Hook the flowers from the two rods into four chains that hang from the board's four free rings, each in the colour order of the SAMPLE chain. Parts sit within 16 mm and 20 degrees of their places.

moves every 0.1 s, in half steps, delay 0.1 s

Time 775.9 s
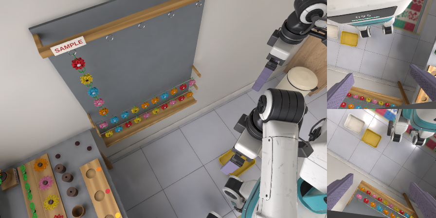C562 R587652364500600500440500420128e655617356 L553654296500600500440500420128e543611226

hold
B505500497
B516500490
B532499480
B545499472
B554499467
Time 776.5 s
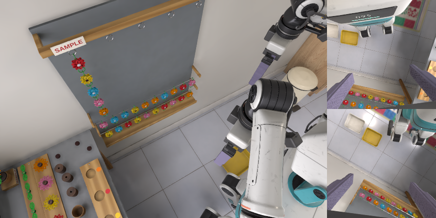C562 R584652372500600500436500423128e650617361 L546654307500600500436500423128e532611237

B556498465
B553498466
B545499471
B533499479
B518500489
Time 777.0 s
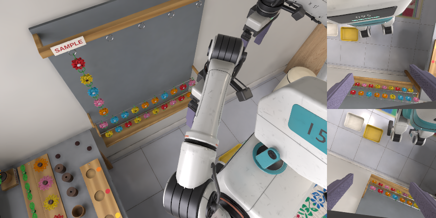C562 R576653393500600500428500431128e642617374 L531654333500600500428500431128e510611264

hold
hold
hold
hold
hold
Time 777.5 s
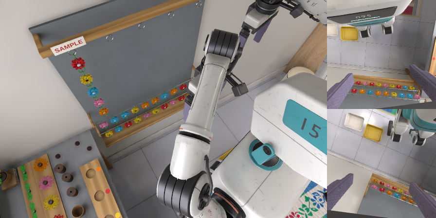C562 R576652394500600500427500431128e641617374 L531654333500600500427500431128e509611265

hold
hold
E508501
E529504
E552508
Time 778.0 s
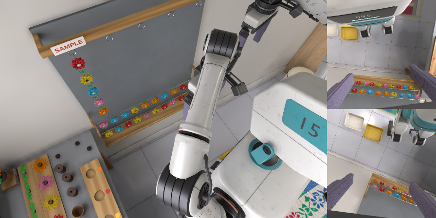C562 R576652394500600500427500431128e641617374 L531654333500600500427500431128e509611265

E564510
E553508
hold
hold
hold
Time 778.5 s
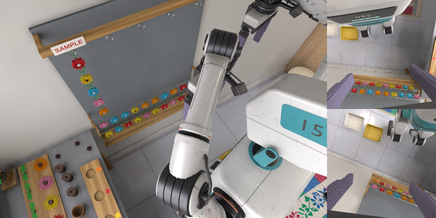C562 R576652394500600500427500431128e641617374 L531654333500600500427500431128e509611265

hold
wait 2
R499502499500500500497 L500502500501500499497
R491514492496504504500e508510512 L497512503503498494500
R481532483492510509489e517522526 L492526506506496487489
R472560475485520516500e534532531 L484548512513492477500
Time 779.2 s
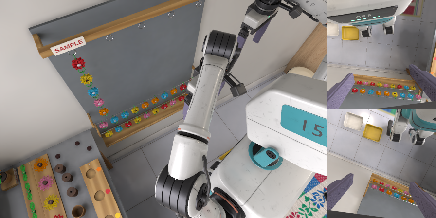C562 R575654392498600498426497433120e643620377 L530655334503600502428503431117e506612264

R464582468479528524491 L477564517517490467491e403548464
R467590468476532527500 L475570518518486462500
R470590473475532528492 L474572520518484462492
R477586484473534530500 L475570518515482462500
R481582494472536528492 L475568518514480464492
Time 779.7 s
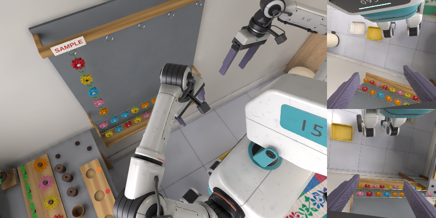C562 R567677385473595482415468459100e659634385 L524673339533592519443536426100e482627253

R486580504473536527500 L473568518514478464500e444566458
R491576513474536525492 L471568520511476464492e453566457
R494572522473536527500 L471568520511476464500e457570464
R497570527475534528492 L470566521510476466492e461570465
R499564528477532525500 L470562519507476468500e470566470
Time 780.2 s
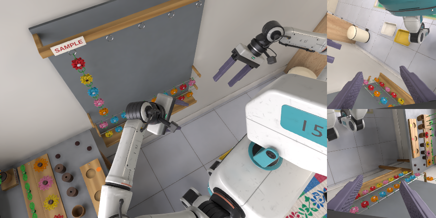C562 R564698388442577474420440500076e676669391 L516692344556573539477559422076e468646242

R501558528477530522492e514700491 L471558517504476471492e476560473
R503558532476530521500e504688463 L470560519507474471500e480560474
R508562539474534523492e504668433 L468564520506472470492
R509562543473536524500 L466566520504472469500
R509562546470536524500 L461566522504470469500
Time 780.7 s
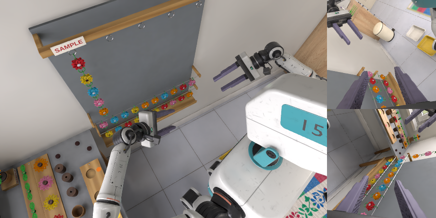C562 R564715397419555480441428537060e678718378 L508709349563553557514564425060e463664236

R507544534477526517500e509554433 L468550517503476476500
R504520514492512506500e526490475 L486524506
Re531454501
Re530448508
Re526448507
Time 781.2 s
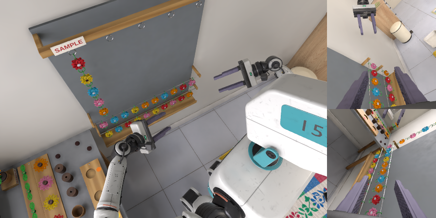C562 R566722403411545487456429554060e682720370 L503718352561543566533562429060e462670234

Re522452506 L500500500
R500502503499502501492e519458503 L499502501500498500492
R502524518488514508500e516494479 L486526509499488489500
R505550537477528517500e509532454 L468552517500476476500
R504564544471538520500 L457568523501468472500
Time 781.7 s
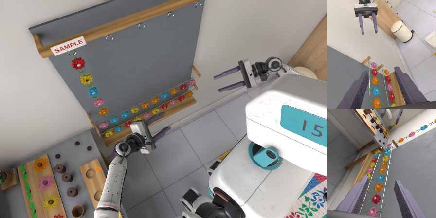C562 R566724404410542489460430559060e687710370 L502720353560542568537561430060e462672234

R502570542471540517500 L454572524501464472500
R496572540472540516500 L457570523501464472500
R491574537474542514500 L454570524500464473500
R483576531475542513500 L454572524497464473500
R479576524476542511500e494508500 L454572521497464473500
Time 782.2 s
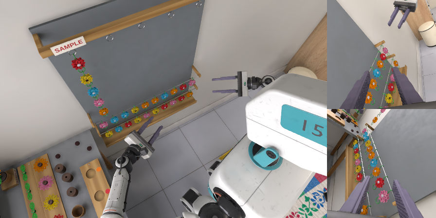C562 R565743415405527515497445584052e686723356 L490739359545526585572547448052e462690233

R472570516479538508500 L458566519498468479500
R469560504481532507500 L464558516498472482500
R467552500482530508500e482464589 L467552516498472485500e525570496
R464562498483534507500e460510559 L464558519496470483500e535582494
R456574492480536504500e443562518 L458566519495466482500e545592498
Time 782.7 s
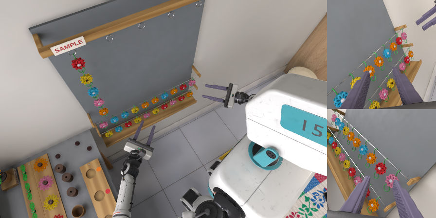C562 R556763419413523543534466587052e681722370 L478757365521521595592527473052e468713233

R440576480478536504500e424596485 L453572519496462480500e555596501
R426578471476536505500e407612459 L450574520495460482500e563598508
R418574469479536505500 L449576521492460482500e570594518
R412572469479534505500 L449576521492458482500
R405568471480534504500 L449576521492458485500
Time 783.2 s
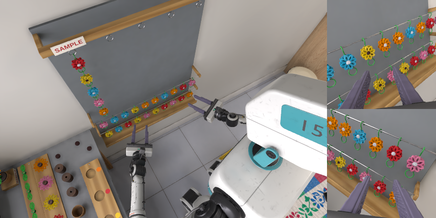C562 R540781414429529564562483577052e660745362 L467775370494525597599511503052e481733235

R400564474482534505500 L450578520492458488500
R398556478483534507500 L451574518491458489500
R403550482486532506500e345512454 L456570516490460491500
R423534487492524506500e378496486 L467552513493470493500
R450520493496516504500e421490501 L481534509496482496500
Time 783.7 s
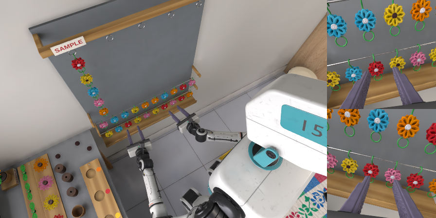C562 R513798407450537579584497554052e620759345 L453796375462535586592500540052e503752249

R479512497496508502500 L492514506499490499500
R493504499
hold
hold
hold
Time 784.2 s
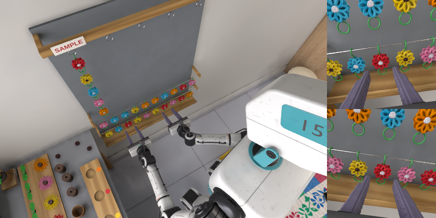C562 R506800406456537581588500548052e608757345 L451801376456538581588499548052e510755255

hold
hold
R503500500 L501498501
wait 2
L500500500
hold
R496500504 L496498504
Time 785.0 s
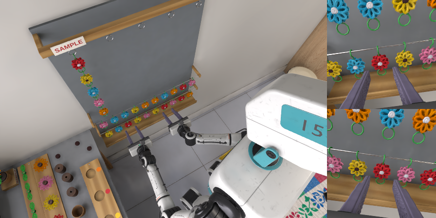C562 R506800406455538581588500548052e609758345 L451800376456538581588499548052e510755255

R487498518 L490498518
R482498529 L486498528
R482500532 L483498531
R483500531 L482498529
R484500529 L484500529
